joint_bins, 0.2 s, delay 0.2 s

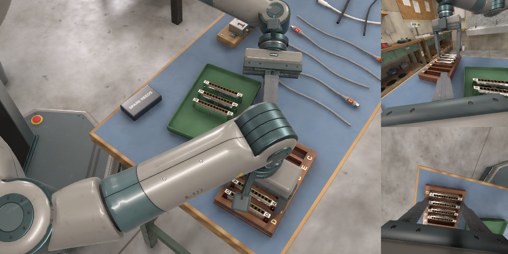R joints 76 44 -67 75 81 -93 -33, 727 -359 40, 8 12 -99, -88 48 -1, 99. L joints 66 0 -57 37 120 -63 97, 763 -184 38, -4 -95 -31, -100 5 -1, 0. Torso joints 647. Camera 627 -688 745, -4 56 -83, 100 7 0

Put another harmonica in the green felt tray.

132 128 129 135 131 123 134 175 128 128 128 128 128 128 128 1 128
